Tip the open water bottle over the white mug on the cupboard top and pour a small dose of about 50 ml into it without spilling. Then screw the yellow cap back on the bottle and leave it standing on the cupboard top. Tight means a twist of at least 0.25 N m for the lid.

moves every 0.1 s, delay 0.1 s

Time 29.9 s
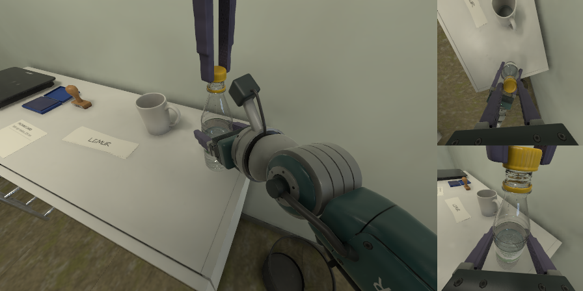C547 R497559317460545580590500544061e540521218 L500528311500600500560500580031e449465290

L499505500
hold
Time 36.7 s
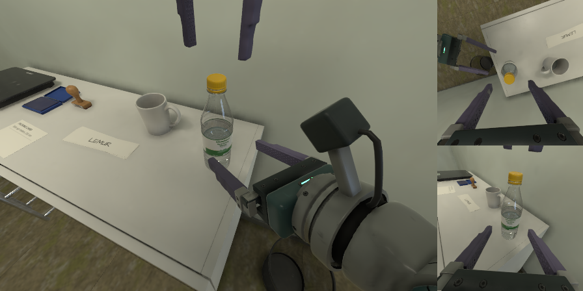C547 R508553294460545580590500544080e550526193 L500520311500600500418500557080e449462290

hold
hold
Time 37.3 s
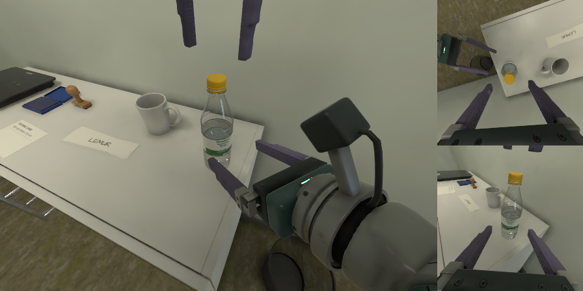C547 R508553294460545580590500544080e550526193 L500520311500600500418500557080e449462290

done
